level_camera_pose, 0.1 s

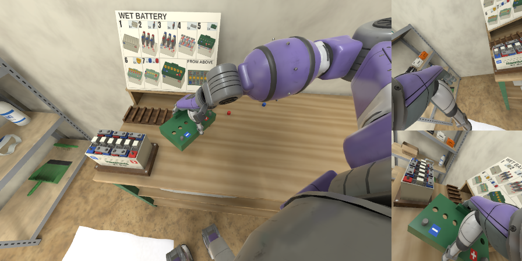R -26 373 310, 0 100 0, -76 0 65, 96, tips 15 -12 123, 21 110 121, 4 107 125, -12 107 121. L -480 275 -14, 0 100 0, 46 0 -89, 96, tips 15 12 123, 21 -106 124, 4 -106 125, -13 -107 122. Base. Head -27 53. Camera 1370, 0 80 60, 100 0 0
R493593328500600500424500565096t500500500i500500500m500500500r500500500 L380569247500600500546500411096t500500500i500500500m500500500r500500500 B500500500 E500500

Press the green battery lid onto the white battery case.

R481588324500600500437500578091t496517502i500488504m501488501r501492502 L380569246500600500546500411096
